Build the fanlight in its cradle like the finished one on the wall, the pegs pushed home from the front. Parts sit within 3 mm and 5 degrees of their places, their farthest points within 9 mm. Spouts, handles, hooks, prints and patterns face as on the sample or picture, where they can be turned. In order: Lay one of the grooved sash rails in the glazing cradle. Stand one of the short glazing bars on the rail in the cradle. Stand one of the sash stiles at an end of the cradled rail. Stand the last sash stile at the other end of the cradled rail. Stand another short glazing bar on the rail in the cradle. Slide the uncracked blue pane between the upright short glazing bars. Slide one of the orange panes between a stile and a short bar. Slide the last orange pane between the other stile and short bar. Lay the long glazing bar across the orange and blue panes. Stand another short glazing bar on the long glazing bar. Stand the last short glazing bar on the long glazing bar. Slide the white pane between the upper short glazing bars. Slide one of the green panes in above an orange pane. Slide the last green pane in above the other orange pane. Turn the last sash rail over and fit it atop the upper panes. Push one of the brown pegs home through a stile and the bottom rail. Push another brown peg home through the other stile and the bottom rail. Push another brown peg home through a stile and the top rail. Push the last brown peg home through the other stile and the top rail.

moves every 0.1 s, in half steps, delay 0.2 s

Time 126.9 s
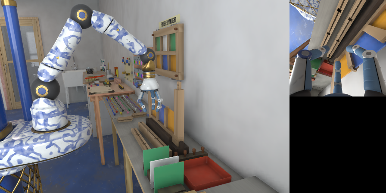C513 R503577479503600491596500528051t500467646i529517646m471517646e437468464

R465600515507500503500
R470590512507498503500
R478570509
R483548506504500501500
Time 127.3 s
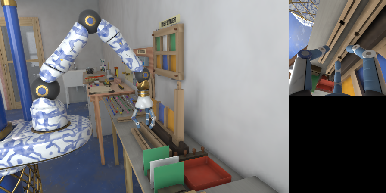C513 R495599483500600496596501528051t500467646i529517646m471517646e445474466

R492524504
R497508501
R500500500501500498500
hold
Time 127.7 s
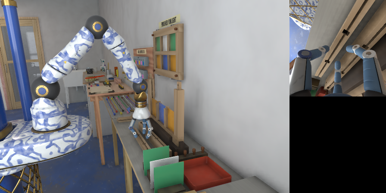C513 R491610484499600499596501529051t500467646i529517646m471517646e450479468

hold
hold
R500516500
R498530499
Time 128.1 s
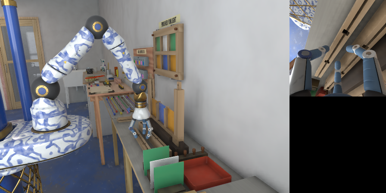C513 R491610484500600499596500529051t500467646i529517646m471517646e450479468

R496534499
R496528499
R496516499
hold
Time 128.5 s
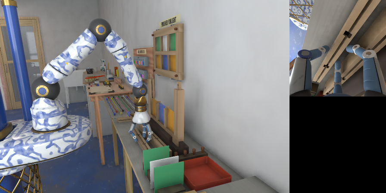C513 R491616484500600499596501529051t500467646i529517646m471517646e454483469

hold
hold
Rt500509500
Rt500513502
Rt500514502
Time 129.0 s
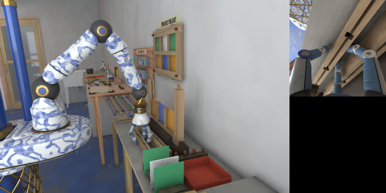C513 R491617484500600499596500529050t500468646i529517646m471517646e454483469

Rt500514501
Rt500516499
Rt500519496
Rt500520494i500496500m501496500
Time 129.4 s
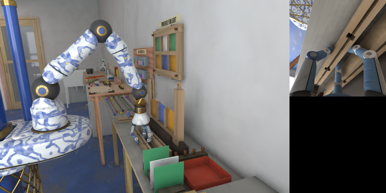C513 R490617484500600499596501529045t500479650i529520647m471520647e454483469

Ri499494500m501494500
Rt500515494i499492499m501492499
Rt500514495i499491499m501491499
hold
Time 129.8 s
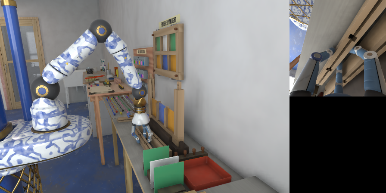C513 R490617484500600499596501529045t500484651i529523647m471524647e454483469

hold
R502486501
R502464501
R502434501
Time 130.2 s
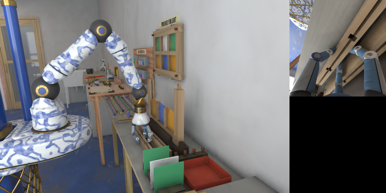C513 R490616484499600499596501529045t500483651i529523647m471523647e454483469

R504410501
R508396501
R512390502
R513390505
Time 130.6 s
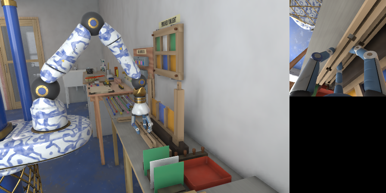C513 R491601484500600500596500529045t500483651i529523647m471523647e446475466

R513390505
R514390503
R514390503499500502500
R514390503
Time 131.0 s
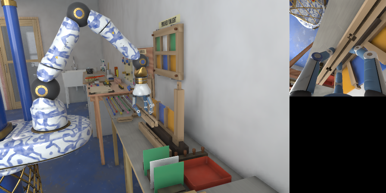C513 R494578485500600500596500529045t500483651i529523647m471523647e434466463

R515388506
R515390506
R517390506
R519390505
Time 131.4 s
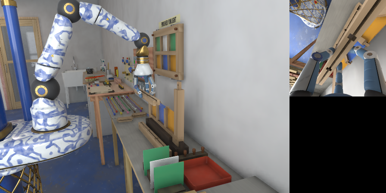C513 R497554486500600499596501529045t500483651i529523647m471523647e426462461

R521390506
R523392507
R531404509
R554452516
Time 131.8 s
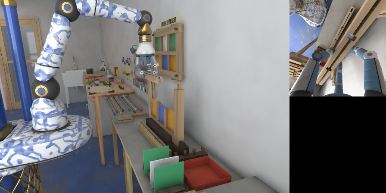C513 R501530487499600499596501529045t500483651i529523647m471523647e424461461

R576506520500498500500
R578554520
R561576519
R536574511
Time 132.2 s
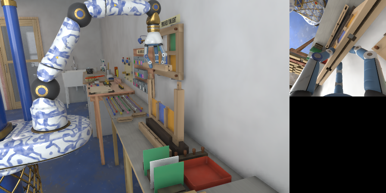C513 R513524491499600499596501529045t500483651i529523647m471523647e434467464

R516560504
R504534500
R501514498500500500500
R500504500
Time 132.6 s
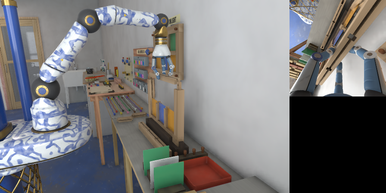C513 R519538493499600499595501530045t500483651i529523647m471523647e443473466

hold
hold
hold
R500502500499500502500
R500504500499502504500
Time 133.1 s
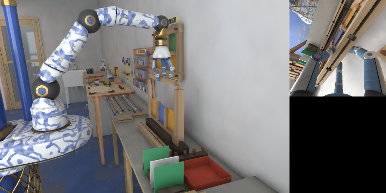C513 R519539493499600499595501530045t500483651i529523647m471523647e443473466

R502506501498502506500
R502506501498500506500
R500506500497500507500
R500506500
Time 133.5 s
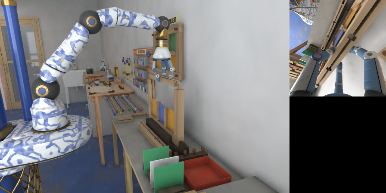C513 R520540493496600498596504529045t500483651i529523647m471523647e445475467

hold
R498500499499500502500
hold
hold
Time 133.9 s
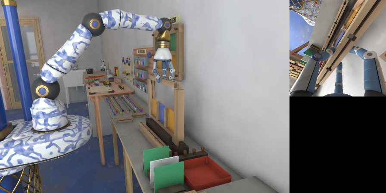C513 R519541493493600497595508529045t500483651i529523647m471523647e447476468

R500508500
R500516500
R502520501e503502493
R500518500
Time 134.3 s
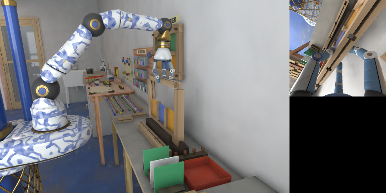C513 R519542493492600497595508529045t500483651i529523647m471523647e447476468

hold
hold
R499502502
hold
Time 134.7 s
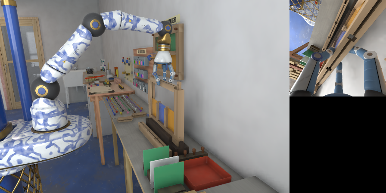C513 R519544492492600497595508529045t500483651i529523647m471523647e448477467

R500502500
R500512500
R501526498
R500538500498500499500
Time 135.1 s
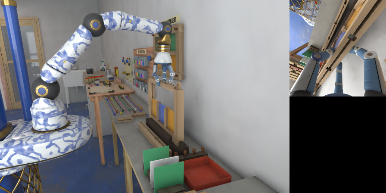C513 R519546493492600497595508529045t500483651i529523647m471523647e448477467

R499548504
R498552506498500499500
R500552506
R500550506498500499500
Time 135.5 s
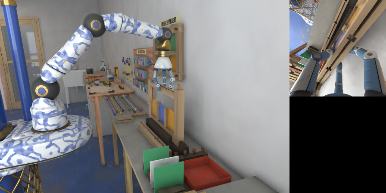C513 R519554492493600496596508528045t500483651i529522646m470523647e449477467

R498548506
R499534504
R499520504
hold
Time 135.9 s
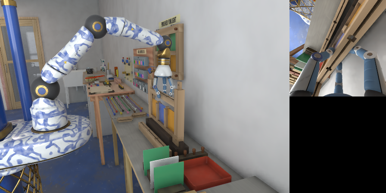C513 R519562492493600495596508529045t500483651i529522646m470523647e450478468

hold
hold
R498516506498500499500
R497528507496500499500
R499532508
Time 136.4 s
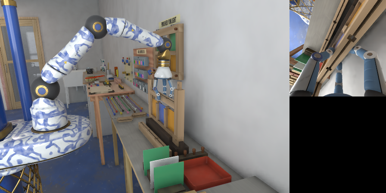C513 R519563492493600495596508529045t500483651i529522646m470523647e450479468

R499528508
R497524507
R498520506
R498516506
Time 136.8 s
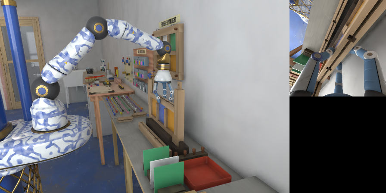C513 R519568492494600494596508528045t500483651i528522646m470523647e451480469

hold
hold
hold
R500510506
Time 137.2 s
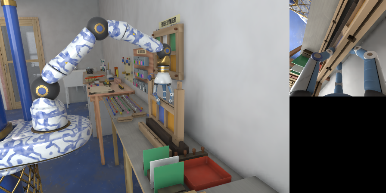C513 R519570493494600494596508528045t500483651i528522646m470523647e451480469

R500516506
R498516506
R498512506
R500508504
R500504504
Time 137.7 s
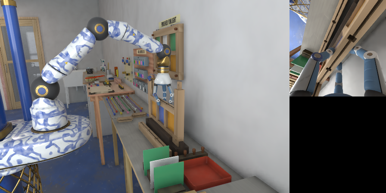C513 R519571493494600494596508528045t500483651i528523646m470523647e451480469

R500504504
R500504504
R501504503
hold
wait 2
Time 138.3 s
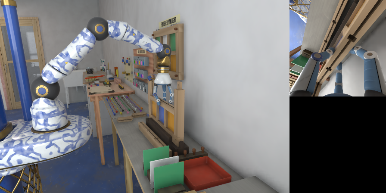C513 R519570493494600494596508528045t500483651i529523646m470523647e452480469

R500504504
hold
hold
R500504504
hold
R501504503
hold
hold
R500504504
R500504506
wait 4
R501504503
R502504501
hold
hold
Rt500507498i500496500m501496500
R503504503t500501500i499500500m500500501
R506502502t500499500i501500500m499501500
Rt500499499i502501500m498501500
R504498501t500499499i503501500m497501499
R504490501t500498499i503502500m497501500
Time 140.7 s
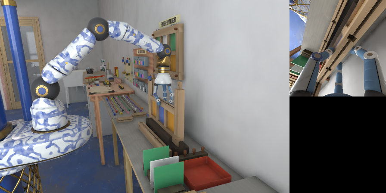C513 R520570493494600494596508529047t500480652i529523646m470524647e452481469

R500470504500498500500t500493497i508502500m492502500
R492450510500496500500t500483495i513503500m488503500
R463448531502486501500t500475492i517505500m484505499
R436458553501474503500t500479497i516505500m485505499
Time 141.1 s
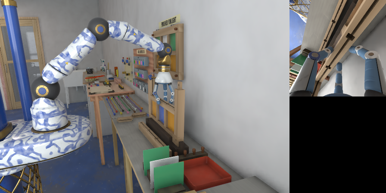C513 R520566493494600493595508529058t500475650i534525646m464525647e450479469

R422466567501468503500t500489500i510503500m491503500
R420470571503466503500t500498502i503501500m497501500
R422474573502466505500i499499500m501499500
R423478576502466505500i497498500m503498500
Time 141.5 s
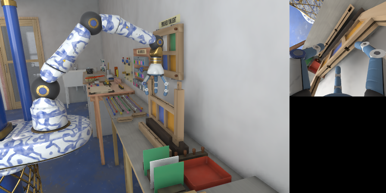C513 R506558505494600494588508547094t500452646i551529647m449530647e440472471

R427484582504464506500t500501500i496497500m504497500
R431490583504464506500i496497500m504497500
R436498587505464504500i496497500m504497500
R441508591505462504500i496498500m504497500
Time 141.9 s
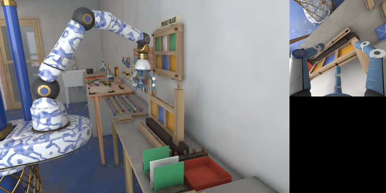C513 R492554519493600494575509566090t500453647i548528647m451528647e435469474

R450524588504462506500i495498500m505498500
R460540583504464506500i495498500m505498500
R467558577507464505500i496498500m504498500
R469572572507462505500
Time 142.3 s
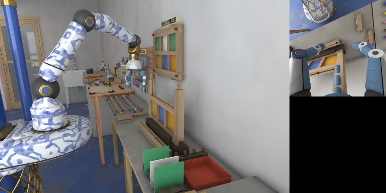C513 R478557540491599494551510585081t500454647i543525647m457525647e436473483

R474580565507462505500
R478588560505464504500
R477592556507464505500
R481594551507466505500e533560538
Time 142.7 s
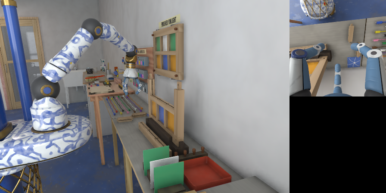C513 R473570553489599495529508595077t500454647i540524647m460523647e440479490

R484598548507466503500e533566538
R486598544507468503500
R486592537506470502500
R487584534506474502500
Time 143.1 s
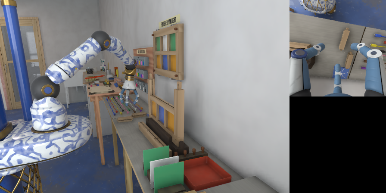C513 R468590564486599495503505600077t500454647i540523647m460523647e447493500

R493562525504480501500
R496540516504488501500
R498518506502494501500
R499506502
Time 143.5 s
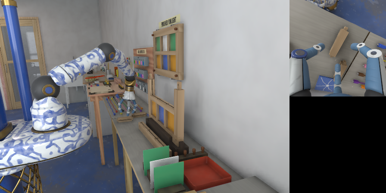C513 R465608572485599495482502598077t500454647i540523647m460523647e450507508

hold
hold
Rt500510500i491494500m509495500
Ri489493501m511493501
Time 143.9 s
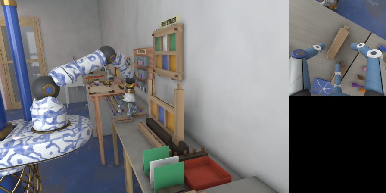C513 R465610572484599496481501598077t500454647i540523647m460523647e451508508

Ri489493501m511493501
Ri488493501m511493501
Ri488493499m512493499
Ri490494499m511494499
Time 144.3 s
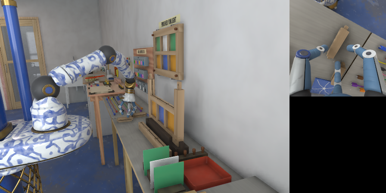C513 R465610572484599496481501598052t500463647i528516648m471516648e451508508

hold
hold
hold
hold
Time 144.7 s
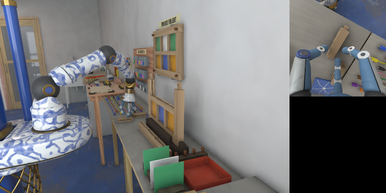C513 R465610572484599496481501598037t500464647i519511647m481511647e451508508

R500514500
R500528500
R500532500
R498528499
R498516499
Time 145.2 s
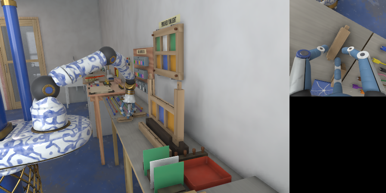C513 R465613572484599496481501598036t500464647i518510647m482510647e451510509

R500506500
hold
hold
Rt500503500i497499500m503499500
